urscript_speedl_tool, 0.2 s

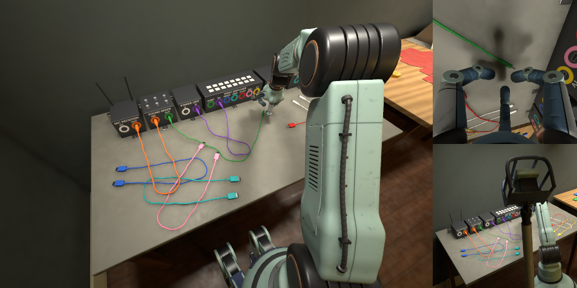R 240 542 634, 4 97 24, 17 -25 95, 28, tips 0 -27 135, 17 10 132, -17 10 132. Base. Camera 589, 0 79 61, 100 0 0

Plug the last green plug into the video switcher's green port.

speedl(in_tool([-0.009, 0.004, -0.022, 0.00, 0.02, -0.06]), a=5)
rq_move(214)
set_thumb([0.000, 0.010, -0.003])
set_index([0.000, 0.000, 0.000])
set_middle([0.000, 0.000, 0.000])
set_base([0.000, 0.000, 0.00])
